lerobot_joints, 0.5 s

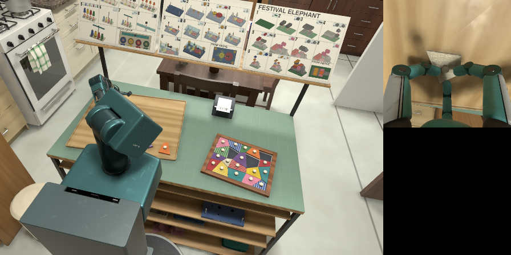R joints -36 70 42 -29 -84 -136, 625 330 36, 0 0 -100, -98 22 0, 28, tips 0 -23 137, 19 11 137, -19 11 137. Torso joints 472. Base. Camera -291 -212 965, 70 9 -71, 20 -98 8
{"j1.pos": -35.9, "j2.pos": 69.8, "j3.pos": 42.1, "j4.pos": -28.9, "j5.pos": -83.7, "j6.pos": -135.5, "grip.pos": 19, "thumb_x.pos": 0.0, "thumb_y.pos": -22.9, "thumb_z.pos": 136.7, "index_x.pos": 19.4, "index_y.pos": 11.2, "index_z.pos": 136.7, "middle_x.pos": -19.4, "middle_y.pos": 11.2, "middle_z.pos": 136.7, "t1.pos": 472.3, "forward.pos": 0.0, "left.pos": 0.0, "turn_left.pos": 0.0}

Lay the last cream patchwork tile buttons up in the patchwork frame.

{"j1.pos": -35.6, "j2.pos": 68.8, "j3.pos": 39.8, "j4.pos": -29.0, "j5.pos": -80.7, "j6.pos": -134.3, "grip.pos": 19, "thumb_x.pos": 0.0, "thumb_y.pos": -22.8, "thumb_z.pos": 136.7, "index_x.pos": 19.5, "index_y.pos": 11.2, "index_z.pos": 136.6, "middle_x.pos": -19.5, "middle_y.pos": 11.2, "middle_z.pos": 136.6, "t1.pos": 472.3, "forward.pos": -0.1, "left.pos": 0.0, "turn_left.pos": 0.0}
